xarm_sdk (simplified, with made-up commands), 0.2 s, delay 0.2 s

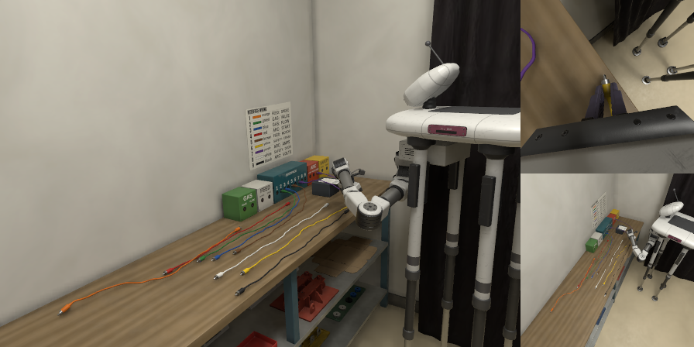R 475 83 29, -6 -42 -91, -99 13 0, 13. Base. Camera -655 1452 668, 79 -56 -26, -59 -80 -7
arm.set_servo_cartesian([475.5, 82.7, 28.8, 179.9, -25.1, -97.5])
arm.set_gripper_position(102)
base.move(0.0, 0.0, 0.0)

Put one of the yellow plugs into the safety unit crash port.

arm.set_servo_cartesian([505.3, 61.3, 102.1, 180.1, -25.0, -84.0])
arm.set_gripper_position(2)
base.move(-0.1, 0.0, 0.0)
